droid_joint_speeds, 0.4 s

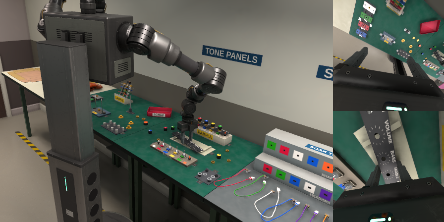R joints 50 45 -93 89 -56 -26 67, 409 -343 22, 0 -1 -100, 86 -51 1, 45. L joints 132 35 -133 83 -78 35 130, 564 386 521, 0 0 -100, 0 -100 0, 110. Torso joints 931. Base. Camera -901 -885 778, 82 43 -38, 47 -88 3

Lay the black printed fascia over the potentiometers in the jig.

[0.03, 0.03, 0.02, 0.08, -0.06, -0.01, 0.06, 0.68, 0.00, 0.00, 0.00, 0.00, 0.00, 0.00, 0.00, 0.00, 0.000, 0.000, 0.000, 0.000]
